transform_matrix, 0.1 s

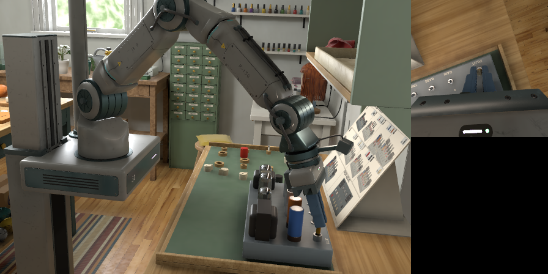R 651 -290 100, 34 -9 -94, -24 -97 0, 10. Base. Camera 545 -1118 496, -16 95 -28, 98 17 4
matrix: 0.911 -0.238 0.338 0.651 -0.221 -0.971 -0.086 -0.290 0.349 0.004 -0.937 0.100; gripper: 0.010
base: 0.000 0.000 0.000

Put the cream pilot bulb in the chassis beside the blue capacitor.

matrix: 0.911 -0.238 0.338 0.650 -0.221 -0.971 -0.086 -0.290 0.349 0.003 -0.937 0.092; gripper: 0.000
